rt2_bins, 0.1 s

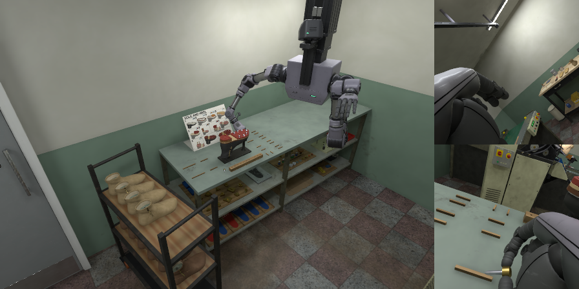R 22 -490 70, -27 21 -94, 39 92 9, 3, tips 15 33 109, 22 57 110, 5 44 67, -12 41 60, -27 38 54. L 514 339 673, 63 21 -75, -77 -1 -64, 96, tips 15 12 123, 26 -105 124, 5 -106 125, -16 -106 122, -40 -102 103. Base. Camera 1676 587 1232, -65 -54 -54, -63 78 -3

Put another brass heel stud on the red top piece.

0 140 124 135 131 119 139 255 128 128 128 128 128 128 128 128 128 128 128 128 128 128 128 128 128 128 128 128 128 0 128 128 128 128 128 128 128 128 128 128 128 128 128 128 128 128 128 128
